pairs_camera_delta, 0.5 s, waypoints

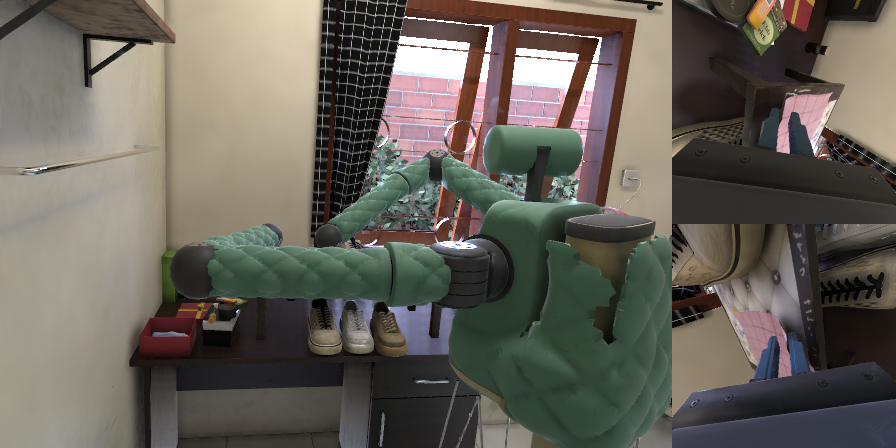R -54 160 1661, -15 55 82, 7 83 -55, 15. L -241 156 1629, -15 55 82, -7 -83 55, 15. Base. Camera 1457, 6 -98 -19

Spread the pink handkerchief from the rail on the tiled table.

R: position x=+3 y=+4 z=-20 rotation rx=-0.1 ry=+0.0 rz=-0.1 | L: position x=+4 y=+4 z=-20 rotation rx=+0.0 ry=-0.1 rz=+0.1 | base forward=+0 left=+0 turn_left=+0.0
